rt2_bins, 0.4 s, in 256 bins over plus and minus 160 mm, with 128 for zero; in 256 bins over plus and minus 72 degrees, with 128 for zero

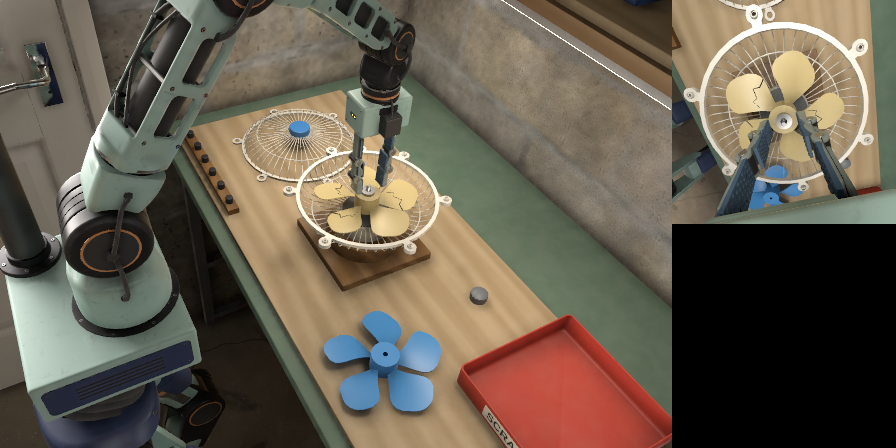R 497 99 181, 0 0 -100, 100 0 0, 40. Base. Camera 6 -619 913, 36 61 -70, 88 -47 5

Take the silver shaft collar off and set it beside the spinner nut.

0 128 128 120 128 128 128 181 128 128 128
